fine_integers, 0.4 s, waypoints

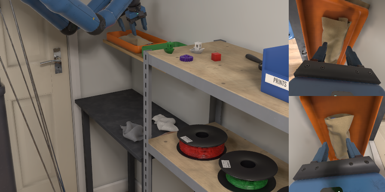R 677 116 446, 31 18 -93, -95 0 -32, 56. L 676 232 445, 33 -10 -94, 95 1 33, 60. Base. Camera -367 -1725 899, 47 81 -36, 86 -50 0
67665,11626,44623,-20009,19361,-1465,5643,67578,23224,44534,20038,19884,2302,5968,0,0,0

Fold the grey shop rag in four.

67123,11929,46108,-19891,18971,-1975,5643,67067,23053,46195,19882,19508,2777,5968,6,0,0
